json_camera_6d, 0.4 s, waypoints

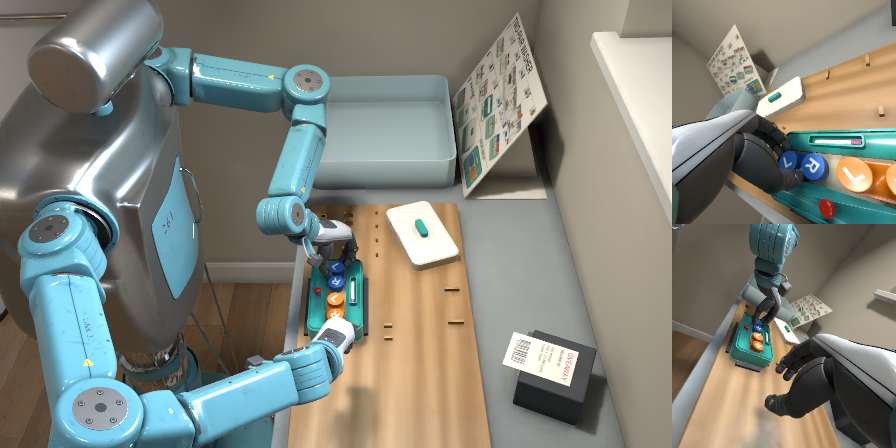R -2 225 1138, 6 54 84, 44 -77 46, 33, tips 15 23 125, 24 71 125, 6 71 125. L 1 84 1362, 5 73 68, -73 49 -48, 31, tips 17 -24 124, 23 -70 125, 6 -70 125. Base. Camera 1067, -5 -73 -68
{"right": {"position": [-0.002, 0.225, 1.138], "rotation": [-0.894, -0.345, 0.287, 0.445, -0.767, 0.462], "gripper": 0.033, "thumb": [0.015, 0.023, 0.125], "index": [0.024, 0.071, 0.125], "middle": [0.006, 0.071, 0.125]}, "left": {"position": [0.001, 0.084, 1.362], "rotation": [0.681, 0.472, -0.560, -0.731, 0.489, -0.476], "gripper": 0.031, "thumb": [0.017, -0.024, 0.124], "index": [0.023, -0.070, 0.125], "middle": [0.006, -0.070, 0.125]}, "base": [0.000, 0.000, 0.000]}

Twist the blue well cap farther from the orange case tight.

{"right": {"position": [-0.002, 0.224, 1.138], "rotation": [-0.893, -0.345, 0.290, 0.446, -0.767, 0.460], "gripper": 0.034, "thumb": [0.015, 0.023, 0.125], "index": [0.024, 0.071, 0.125], "middle": [0.006, 0.070, 0.125]}, "left": {"position": [-0.001, 0.083, 1.365], "rotation": [0.682, 0.476, -0.555, -0.730, 0.490, -0.477], "gripper": 0.028, "thumb": [0.015, -0.025, 0.124], "index": [0.023, -0.064, 0.125], "middle": [0.006, -0.071, 0.125]}, "base": [0.000, 0.000, 0.000]}
